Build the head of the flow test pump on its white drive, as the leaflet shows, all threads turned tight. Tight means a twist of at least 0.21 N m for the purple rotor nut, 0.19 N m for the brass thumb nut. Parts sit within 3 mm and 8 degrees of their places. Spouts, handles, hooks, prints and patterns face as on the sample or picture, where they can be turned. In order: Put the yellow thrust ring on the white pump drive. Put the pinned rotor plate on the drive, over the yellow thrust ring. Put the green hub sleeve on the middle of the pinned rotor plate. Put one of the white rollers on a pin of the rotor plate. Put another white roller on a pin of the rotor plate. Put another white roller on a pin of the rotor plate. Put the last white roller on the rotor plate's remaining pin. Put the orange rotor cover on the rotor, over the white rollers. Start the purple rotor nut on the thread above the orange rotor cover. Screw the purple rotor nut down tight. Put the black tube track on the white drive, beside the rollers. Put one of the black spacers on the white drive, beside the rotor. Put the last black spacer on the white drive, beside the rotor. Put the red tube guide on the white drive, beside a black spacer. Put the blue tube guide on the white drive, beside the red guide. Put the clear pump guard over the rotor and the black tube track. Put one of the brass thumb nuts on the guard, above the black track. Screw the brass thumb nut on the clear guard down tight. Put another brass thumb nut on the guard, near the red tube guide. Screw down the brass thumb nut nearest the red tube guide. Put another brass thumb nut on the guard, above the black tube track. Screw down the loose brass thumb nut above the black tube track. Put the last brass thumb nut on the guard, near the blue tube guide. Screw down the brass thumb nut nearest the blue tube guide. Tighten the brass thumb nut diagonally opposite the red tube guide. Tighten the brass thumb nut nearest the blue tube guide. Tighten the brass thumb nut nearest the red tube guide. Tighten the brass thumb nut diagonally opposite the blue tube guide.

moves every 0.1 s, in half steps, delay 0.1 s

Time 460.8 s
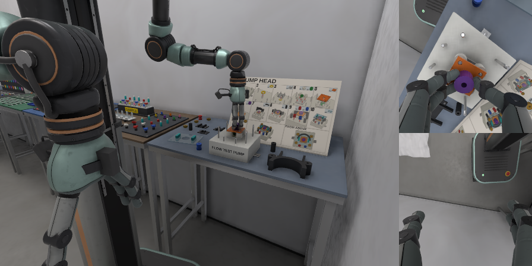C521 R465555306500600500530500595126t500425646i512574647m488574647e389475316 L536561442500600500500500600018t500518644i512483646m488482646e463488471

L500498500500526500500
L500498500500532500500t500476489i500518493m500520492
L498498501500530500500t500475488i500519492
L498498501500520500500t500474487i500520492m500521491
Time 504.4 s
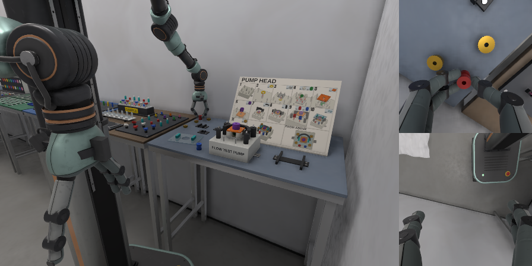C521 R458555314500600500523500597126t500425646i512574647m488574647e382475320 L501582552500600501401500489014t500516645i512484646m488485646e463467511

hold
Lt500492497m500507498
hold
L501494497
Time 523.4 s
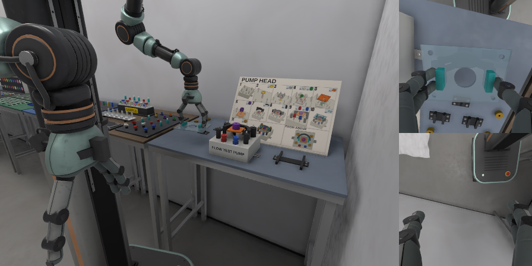C521 R458555314500600500523500597126t500425646i512574647m488574647e382475320 L496563467500600500408500540087t500552646i512448647m488448647e431473496

L566442455500506500500
L571448452500506500500
L575462450500506500500
L580474447500508500500
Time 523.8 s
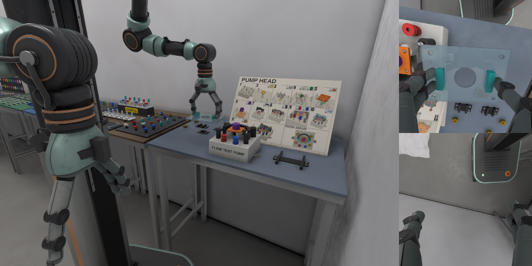C521 R458555314500600500523500597126t500425646i512574647m488574647e382475320 L511552458500600501410500544087t500552646i512448647m488448647e440483487

L584488445500508500500
L580500447500506500500
L575506450500506500500
L564508459500506500500
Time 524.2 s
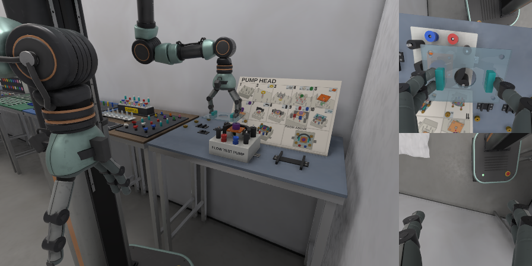C521 R458555314500600500523500597126t500425646i512574647m488574647e382475320 L529550446500600500412499548087t500552646i512448647m488448647e455494467

L539518475499504498500
L516526488
L501518497
hold
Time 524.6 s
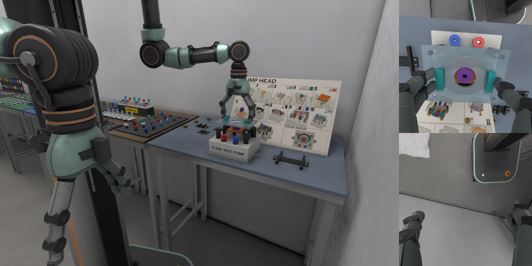C521 R459555314500600500523500597126t500425646i512574647m488574647e382475320 L536555441500600500414500550087t500552646i512448647m488448647e459495461

L499498503
hold
hold
hold
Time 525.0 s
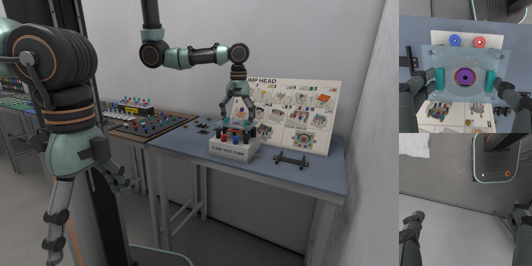C521 R458555314500600500523500597126t500425646i512574647m488574647e382475320 L536555441500600500414500550087t500552646i512448647m488448647e459495462

hold
L497498502
hold
hold
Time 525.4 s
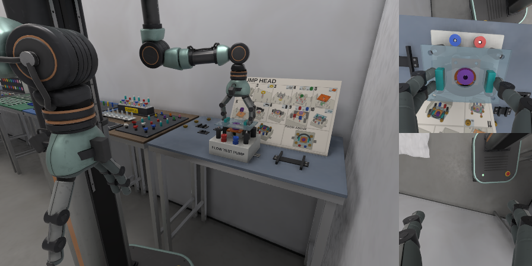C521 R458555314500600500523500597126t500425646i512574647m488574647e382475320 L536555442500600500414500550087t500552646i512448647m488448647e459495462

hold
L500500500
L500502500500502500500
L498504501
L498506501
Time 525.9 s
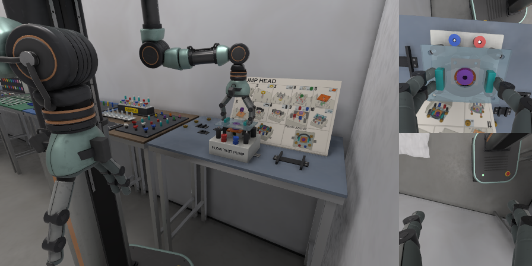C521 R458555314500600500523500597126t500425646i512574647m488574647e382475320 L536555442500600500414500551087t500552646i512448647m488448647e459495462

L498506501
L500506500
hold
hold
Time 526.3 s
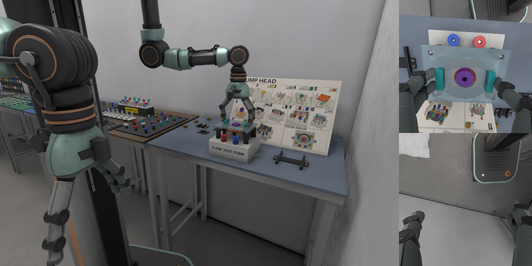C521 R458555314500600500523500597126t500425646i512574647m488574647e382475320 L536557442500600500414500551087t500552646i512448647m488448647e459495462

hold
L498504501
L497512499t500489500i500509500m500509500
L497510499t500496500i500503500m500503500
L500504500t500501500i500499500m500499500
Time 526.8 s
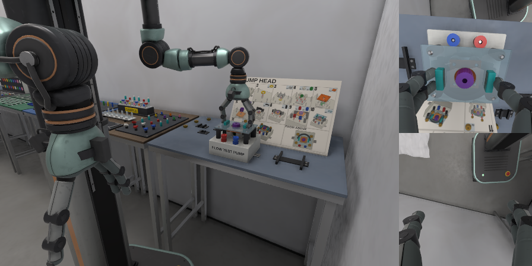C521 R458555314500600500523500597126t500425646i512574647m488574647e382475320 L536559442500600500414500551087t500552646i512448647m488448647e459495461

Lt500502500i500498500m500498500
Lt500503500i500496500m500497500
Lt500503500i500496500m500496500
Lt500503500i500498500m500498500
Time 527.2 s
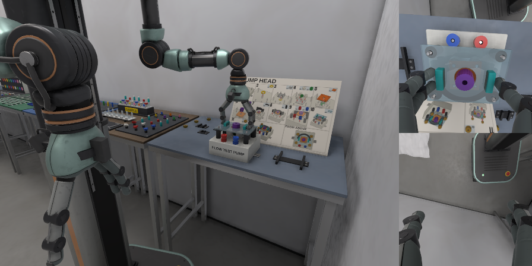C521 R458555314500600500523500597126t500425646i512574647m488574647e382475320 L536559442500600500414500551093t500555646i512445647m488445647e459495461

Lt500503500i500499500m500499500
L497486506500498500500t500503500m500499500
L495470512500494500500i500499500
L488464535500484500500
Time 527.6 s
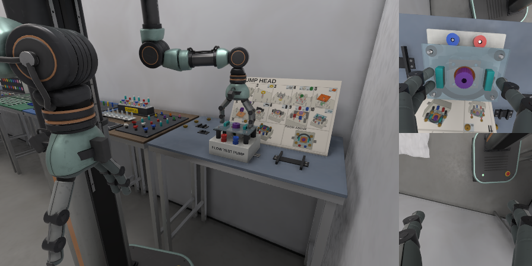C521 R458555314500600500523500597126t500425646i512574647m488574647e382475320 L536556443500600500413500549099t500559646i512443647m488443647e459495463

L478466561500474500500t500497499i500500499m500500499
L471476577500466500500t500489499i500509499m500508499
L465492580500464500500t500488500i500511500m500511500
L461508580500464500500t500491500i500512500m500512500
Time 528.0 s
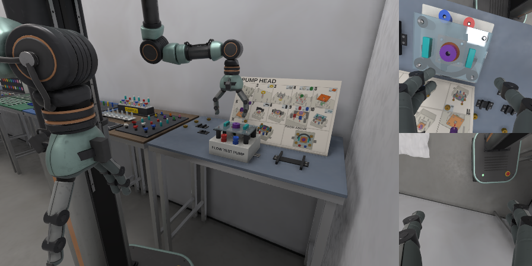C521 R458555314500600500523500597126t500425646i512574647m488574647e382475320 L530551458500600500404500528084t500550645i512450646m488449647e455488484

L459520577498466501500t500495500i500512500m500512500
L459528572498466501500t500496500i500512500m500512500
L460530574500464500500t500495500i500512500m500512500
L469528574500464500500t500493500i500512500m500512500
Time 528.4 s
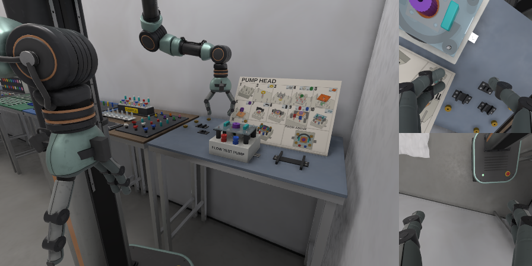C521 R458555314500600500523500597126t500425646i512574647m488574647e382475320 L521557474500600500400500502064t500544645i512464647m488463647e451475503

L478528575500464500500t500491500i500512500m500512500
L488526576499464498500t500488500i500505500m500505500
L498522573499464498500t500488500i500505500m500505500
L504520574499464498500t500499500i500501500m500502500
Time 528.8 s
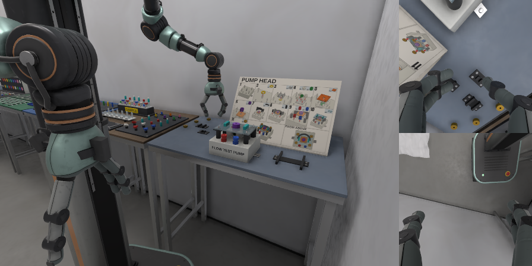C521 R458555314500600500523500597126t500425646i512574647m488574647e382475320 L518563490501600499403500475041t500531645i512473647m488473647e452464512

L505518573499464498500t500497499i500507499m500507499
L507518572499464498500t500495500i500502500m500502500
L506518575499464498500t500494499i500503499m500503499
L508518574499464498500t500500501i500499500m500499500
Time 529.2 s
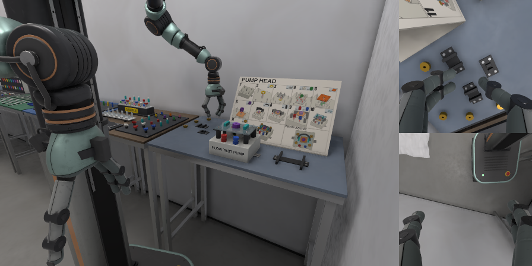C521 R458555314500600500523500597126t500425646i512574647m488574647e382475320 L519567507502600498414501449033t500527645i512477646m488477646e456460516

L509518571499464498500t500499500
L511518563499464498500
L516518556499464498500t500498500
L527516535498466497500
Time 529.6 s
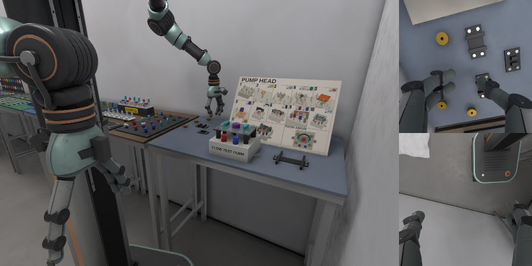C521 R458555314500600500523500597126t500425646i512574647m488574647e382475320 L522571521503600497431501428032t500526645i512477646m488476646e459462515

L542514513497466495500
L555512487496466493500
L564512463496468493500
L559508459496474493500
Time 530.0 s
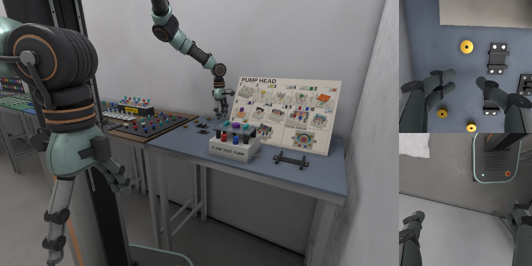C521 R458555314500600500523500597126t500425646i512574647m488574647e382475320 L533575520509600495451500413032t500525645i512476646m488476646e465469509

L549504465497480495500
L531502478498488497500
L510500490
hold
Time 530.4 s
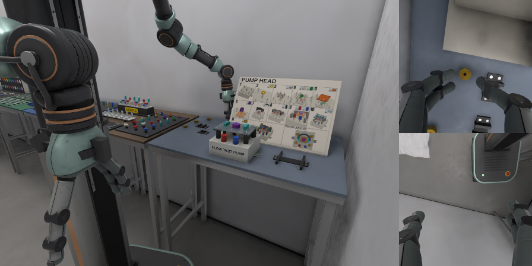C521 R459555314500600500523500597126t500425646i512574647m488574647e382475320 L541576515512599495460500408032t500525645i512476646m488476646e469473504

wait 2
L499498498
hold
L498498497
hold
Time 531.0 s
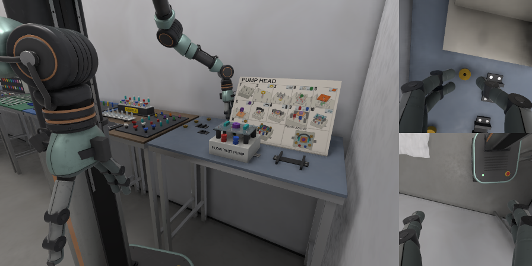C521 R458555314500600500523500597126t500425646i512574647m488574647e382475320 L540576515512599495460500408032t500525645i512476646m488476646e469473505

hold
L499508498
L501518497
L501526497
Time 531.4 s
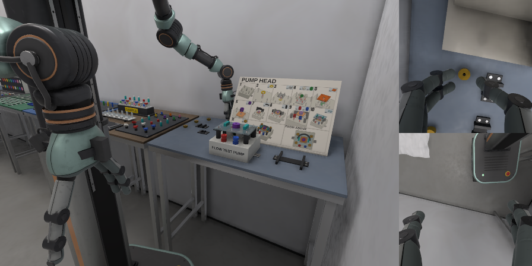C521 R458555314500600500523500597126t500425646i512574647m488574647e382475320 L540577514512599495460500408032t500525645i512476646m488476646e470475503

L502528499500500500500
L502526499
L500520500t500496500i500503500m500503500
L497512499t500488500i500511500m500511500
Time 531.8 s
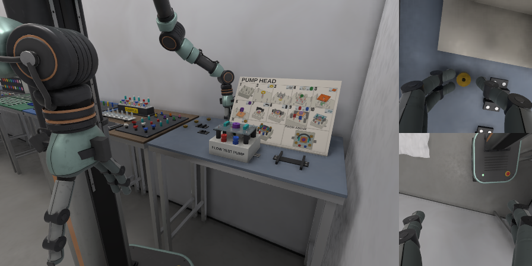C521 R458555314500600500523500597126t500425646i512574647m488574647e382475320 L541583514512599494460499408032t500525645i512476646m488476646e473478498

L497504499t500497499i500502500m500502500
Lt500498500i500501500m500502500
Li500504500
Lt500501500i500504500m500500501
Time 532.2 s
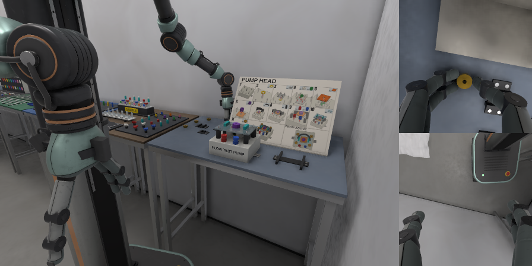C521 R458555314500600500523500597126t500425646i512574647m488574647e382475320 L540584514512599494460500408021t500520645i512481646m488481646e473478498

Lt500501500i500504500m500499500
Lt500498500i500501500m500501500
Lt500494499i500502499m500504499
L499496498
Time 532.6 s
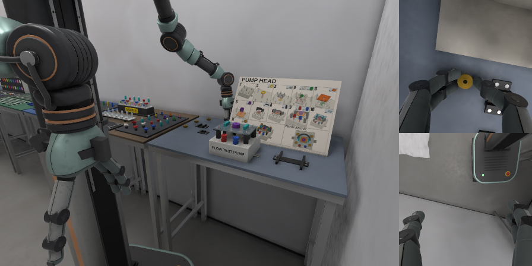C521 R458555314500600500523500597126t500425646i512574647m488574647e382475320 L540584514512599495460500408019t500519645i512485646m488481647e473478498

L494484501i500503499m500504499
L482470506501498502500t500495499i500505499m500504499
L457472513499492503500t500494498i500506498m500505498
L430482522500488504500
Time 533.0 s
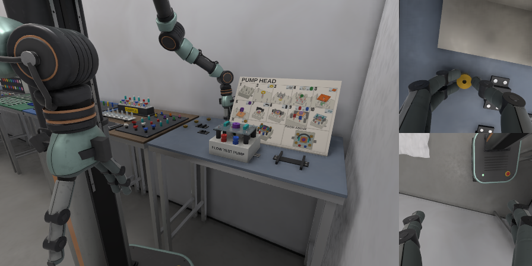C521 R459555314500600500523500597126t500425646i512574647m488574647e382475320 L538581515511599495462500408016t500517645i512485646m488483646e468475503

L418486526500488504500t500493497i500506498m500506498
L417486527500488504500t500492497
L417486527501488506500i500506498
L418488526501488506500i500507498
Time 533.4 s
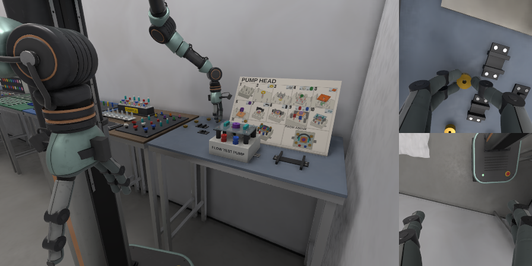C521 R458555314500600500523500597126t500425646i512574647m488574647e382475320 L520578521508600496470499405015t500517645i512485646m488484646e457465512

L418488526501488506500
L420488525501488506500
L418486526501486506500t500492497
L419486524500486504500
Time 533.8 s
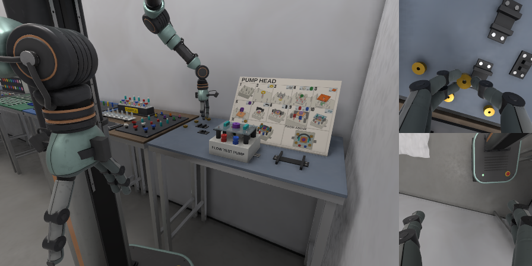C521 R458555314500600500523500597126t500425646i512574647m488574647e382475320 L502576527504600498480499402015t500517645i512486646m488484646e451454519

L420482514503488505500m500506498
L432476498503492505500t500491497
L471472466i500508497m500507498
L511470438499504503500
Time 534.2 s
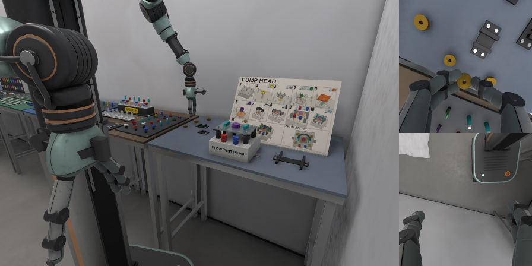C521 R458555315500600500523500597126t500425646i512574647m488574647e382475320 L487572528500600500487500401015t500516645i512486646m488484646e450442524

L536472426
L547476425500506500500
L549478425t500490496
L546480427499504498500
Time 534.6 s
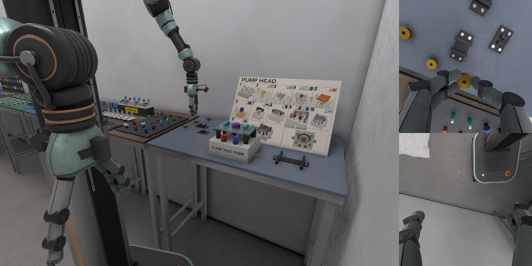C521 R458555314500600500523500597126t500425646i512574647m488574647e382475320 L495566513500600499483500401014t500516645i512486646m488484646e453442525

L546480427
L546482427499502498500
L548482426499502498500
L549482428499504498500
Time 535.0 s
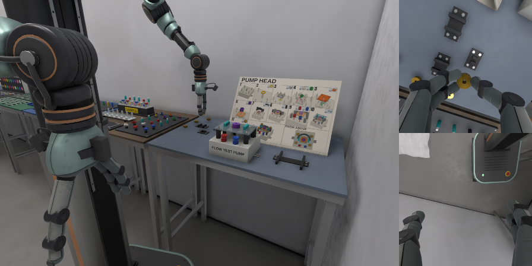C521 R458555314500600500523500597126t500425646i512574647m488574647e382475320 L505562497501600499482499402014t500516645i512486646m488484646e451451520

L548480426498508497500
L545480426498510497500
L543482427498514497500
L540482426497520495500
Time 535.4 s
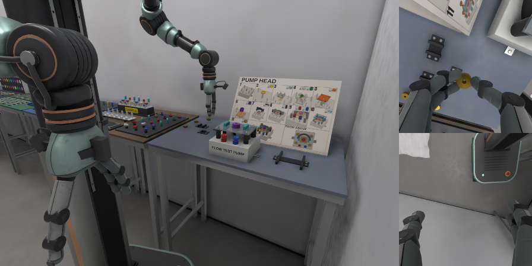C521 R458555314500600500523500597126t500425646i512574647m488574647e382475320 L516559482503600498476499403014t500516645i512486646m488484646e449466511

L539480424496524493500
L538480425497526490500
L538480425497528490500
L533484433498524492500
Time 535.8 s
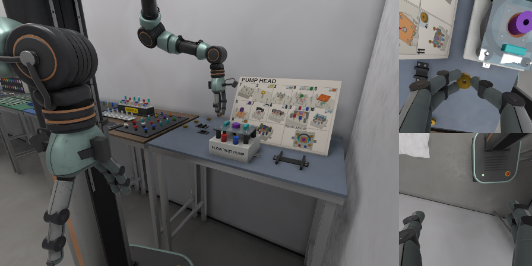C521 R458555314500600500523500597126t500425646i512574647m488574647e382475320 L525555466508600494458498409014t500516645i512486646m488484646e449478498

L523502452499516494500
L511520475499508498500
L502518492500504500500
hold
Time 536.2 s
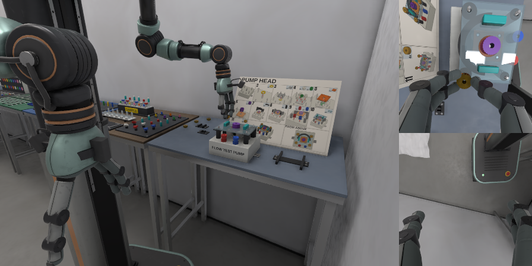C521 R458555314500600500523500597126t500425646i512574647m488574647e382475320 L529556457510599493449499414014t500516645i512486646m488484646e450485488

hold
hold
hold
hold
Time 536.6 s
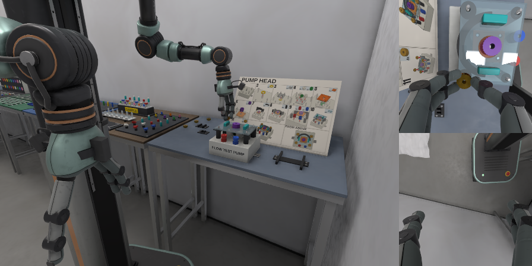C521 R458555314500600500523500597126t500425646i512574647m488574647e382475320 L529556457510599493448499414014t500516645i512486646m488484646e449485488

hold
L500502500
L500504500
L500504500
L499504498
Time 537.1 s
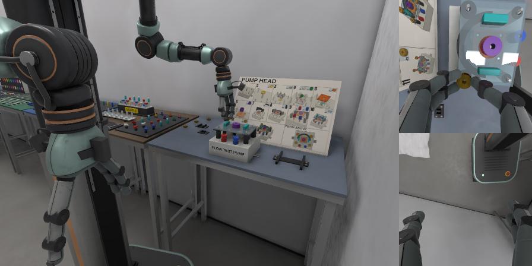C521 R458555314500600500523500597126t500425646i512574647m488574647e382475320 L529557457510599493448499414014t500516645i512486646m488484646e449485487

L499506498
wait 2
Lt500493498i500507498m500505499
L500498500t500498499i500502499m500502499
Lt500501500i500499500m500499500
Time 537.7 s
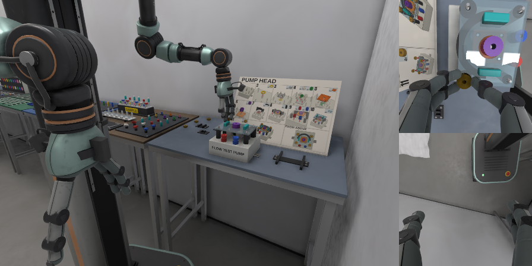C521 R458555314500600500523500597126t500425646i512574647m488574647e382475320 L529558457510599493448499414015t500517645i512485646m488484646e449485487

L500500500501498502500t500502500i500498500m500498500
L502500499507500512500t500503500i500497500m500497500
L501500497514502520500t500503500i500497500m500496500
L502500496512500516500i500497500m500498500
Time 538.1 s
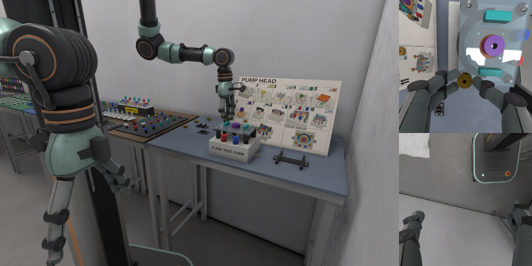C521 R458555314500600500523500597126t500425646i512574647m488574647e382475320 L529558457503600498448499414021t500520645i512482646m488481646e453488482

L501498497i500497500m500499500
Lt500501500
hold
Li500499500
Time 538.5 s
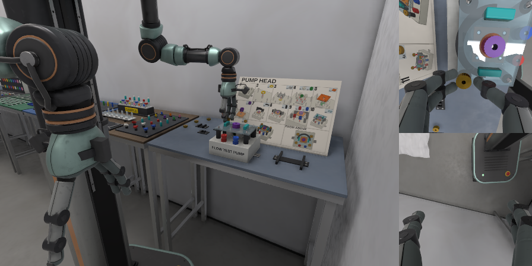C521 R458555314500600500523500597126t500425646i512574647m488574647e382475320 L529558457500600500449500414024t500521645i512480646m488480646e454489480

Lm500499500
L500500500t500501500
L501500502
hold
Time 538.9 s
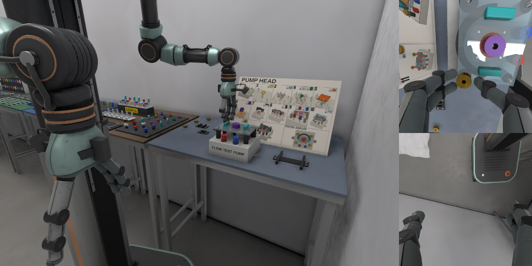C521 R458555314500600500523500597126t500425646i512574647m488574647e382475320 L529558457500600500449500414026t500522645i512479647m488479646e454489480

hold
hold
L500498500500474500500t500495500i500505500m500504500
L500498500500460500500
L501500497500510500500t500495500i500505500
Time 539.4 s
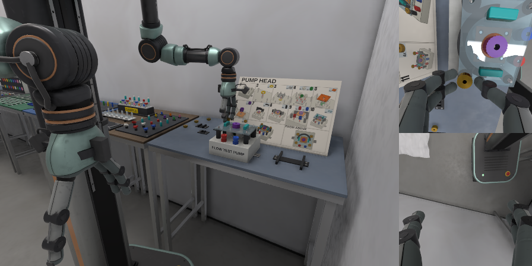C521 R458555314500600500523500597126t500425646i512574647m488574647e382475320 L529558457500600500460500408022t500520645i512481647m488481646e454489480

L501500497500574500500t500496500i500503500m500504501
L500500500500606500500t500491496i500507497m500506498
L500498500500612500500t500483492i500513495m500513495
L500498500500610500500t500485493i500510496m500511495
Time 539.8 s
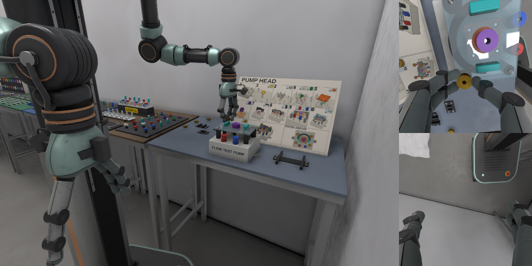C521 R458555314500600500523500597126t500425646i512574647m488574647e382475320 L529558457499600500419500441015t500517645i512485646m488484646e454489480

L500498500500614500500t500487494
L498498501500612500500i500508497m500509497
L498498501500612500500t500490496i500506498m500507498
L500498500500612500500t500497499i500502499m500503499
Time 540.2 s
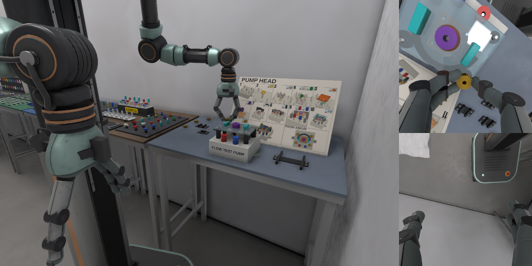C521 R458555314500600500523500597126t500425646i512574647m488574647e382475320 L529558457500600501402500521014t500516645i512486646m488484646e454489480

L500498500500596500500t500501500i500499500m500499500
L501498502500518500500t500502500i500498500m500498500
L499498503500436500500t500502500i500497500m500497500
L498498501500396500500t500502500i500497500m500497500
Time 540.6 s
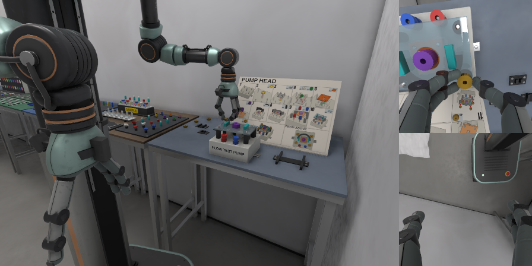C521 R458555314500600500523500597126t500425646i512574647m488574647e382475320 L529558457500600501416500554019t500519645i512484646m488483646e454489480

L497500499500390500500m500498500
L499500498500388500500
L499498498500390500500t500501500i500498500
L500498500500386500500i500498500m500499500
